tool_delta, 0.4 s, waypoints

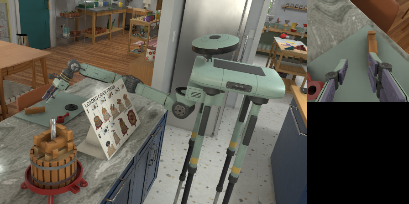R -524 700 1406, -51 80 -32, -54 0 84, 38. Base. Camera 808, 5 41 91, 99 -13 0

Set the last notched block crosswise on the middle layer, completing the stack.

R500501502500500500500 B547485500
